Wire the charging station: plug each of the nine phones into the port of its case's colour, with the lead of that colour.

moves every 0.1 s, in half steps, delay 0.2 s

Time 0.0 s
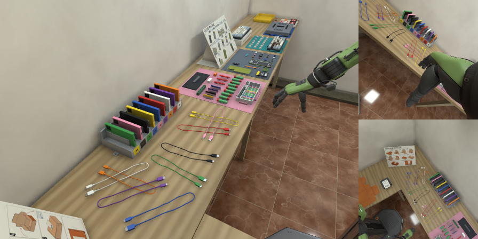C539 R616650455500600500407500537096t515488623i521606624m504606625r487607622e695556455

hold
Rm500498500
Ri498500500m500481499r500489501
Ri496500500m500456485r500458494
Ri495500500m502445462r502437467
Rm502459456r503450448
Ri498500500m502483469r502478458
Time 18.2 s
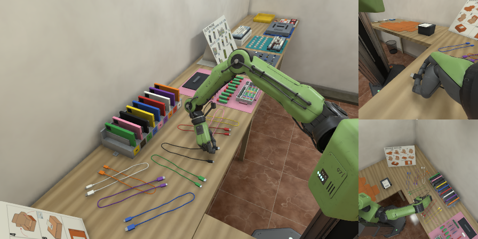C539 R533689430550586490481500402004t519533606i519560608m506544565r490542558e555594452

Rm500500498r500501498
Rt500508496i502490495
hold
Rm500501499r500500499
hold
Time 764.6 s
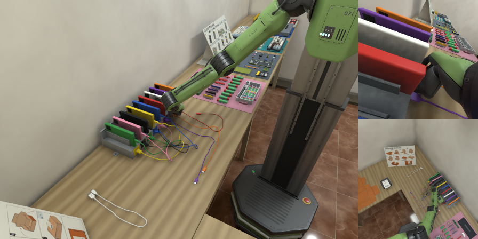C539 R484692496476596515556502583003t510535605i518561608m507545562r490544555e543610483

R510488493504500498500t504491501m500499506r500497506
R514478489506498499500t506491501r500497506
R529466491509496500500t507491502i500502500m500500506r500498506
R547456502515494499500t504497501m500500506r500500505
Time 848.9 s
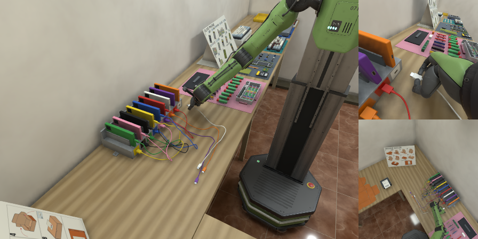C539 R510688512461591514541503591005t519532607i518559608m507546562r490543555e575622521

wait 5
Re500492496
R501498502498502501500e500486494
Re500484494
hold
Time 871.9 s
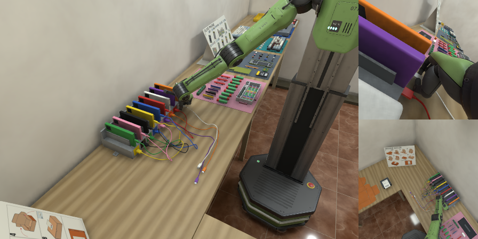C539 R499692517489599511542495591003t518534606i518559608m507545562r490543555e556608500

R521502494509504516500t502520489i505479484
R524502495508506520500t502516492i504483488m500501499r500501499
R529502497507506523500t501511495i503486491
R532502498505506524500t501509497i503488493
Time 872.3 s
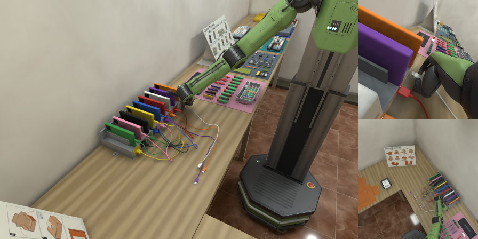C539 R503692516478596518546494589003t518534606i518559608m507545562r490544555e562615507

R539504500502504521500
R540506499502504516500m500499501r500500501
R537512500500504511500
R526514500500502504500
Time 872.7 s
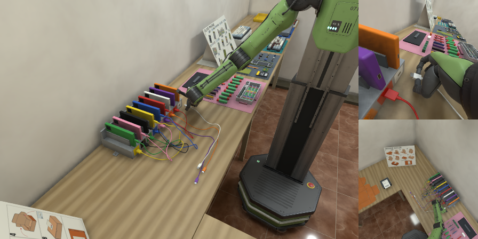C539 R509692516466592520549499587003t517533607i525558608m507546561r490544555e572621516

R513516499499500498500
R504516499t503510495i496489492r500499500
R499512498499500498500
R500510500499500498500
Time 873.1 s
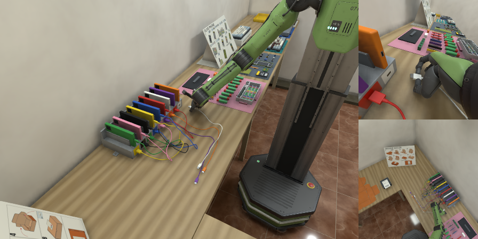C539 R513695516465592520549500587003t517533607i524558608m507545562r490544555e574622517

R500506500
R500504500t504510495
hold
hold
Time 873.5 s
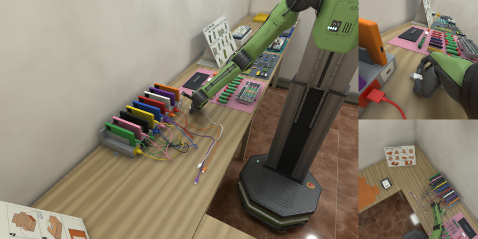C539 R513697516466592519549500587003t518533607i523558608m507545562r490543555e574622516

hold
hold
Rt501505498i498493496
Rt500500501i500499500
Rt500498500i501501500
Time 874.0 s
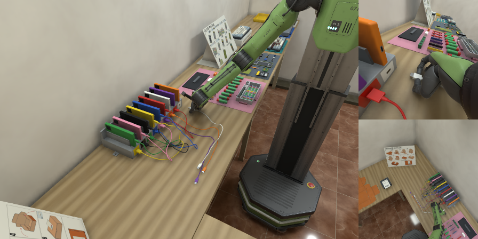C539 R512697516466592519549500587003t518533607i522558608m507545562r490543555e574622516

Rt500497500i502502500
Rt500496501i501503499
Rt499494501i499507500m500499503r500499503
Ri497506500m500498507r500498506
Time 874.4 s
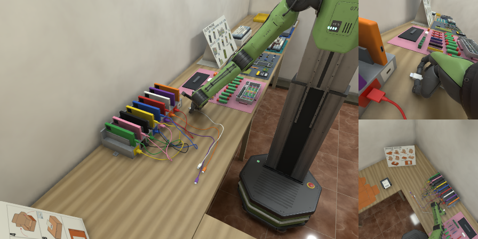C539 R512697516466592519549500587008t519530607i523561608m507545562r490543555e574622516

Rt499496500i496504500m500499509r500497507
Rt499498499i497501500r500499506
Rt499498499i498500500m500501505r500500504
Ri498500500r500500503
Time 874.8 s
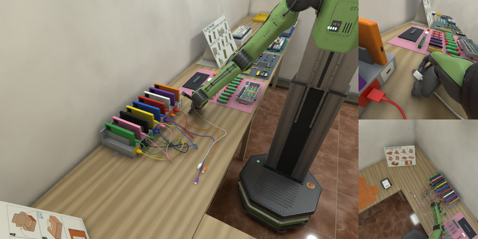C539 R512697516466592519549500587014t518526607i520567608m507543570r490540562e574622516

Rt499500499
hold
Rt500502500
Rt501502501
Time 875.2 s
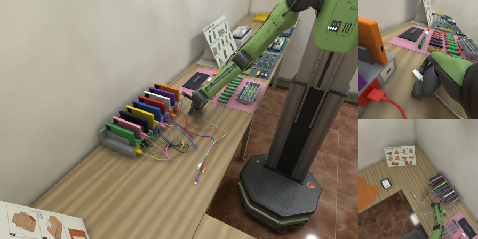C539 R512697516466592519549500587015t517525606i518567608m507544574r490540566e574622516

hold
Rt500501500
R499500498500504500500t500501500
R497502497501512502500
R495502493501514502500
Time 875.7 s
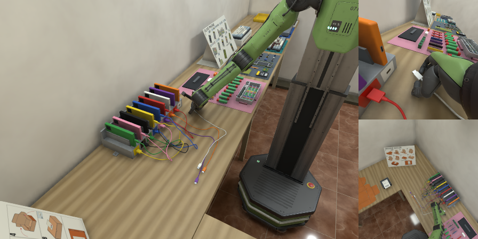C539 R512697516466592519550500587013t517527606i517567608m507544574r490540566e573622515

R495500493
R497500493499502498500
R496500495
hold
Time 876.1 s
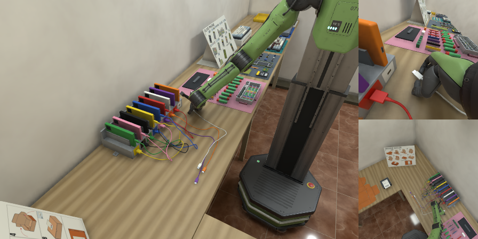C539 R512697515467592522555500583012t517528606i517567608m507544574r490540566e571621511

R499500498t500499500
hold
hold
hold
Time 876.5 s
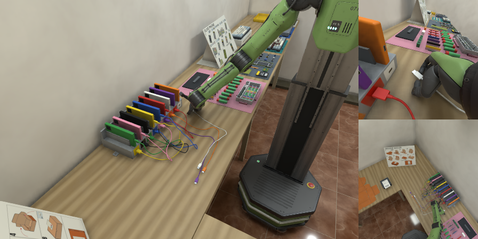C539 R511697514467592522555500583013t518527606i517567608m507544574r490540566e571621511

R500502500503508501500
R500502500503514501500
R500504500
R501506502500504500500
R501508502500502500500i499500500
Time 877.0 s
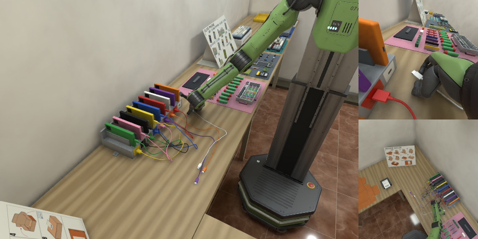C539 R511697514468592524560500580013t518527606i518567608m507544574r490540566e569620508

hold
R501508502t499500502
hold
Ri499500501
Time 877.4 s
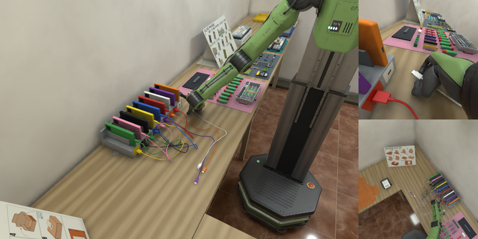C539 R511697514468592525561500579012t518528605i517567607m507544574r490540566e569620507

hold
Rt499503501i500496501
R501510504t500504501
Ri501495500
Ri501495500
hold
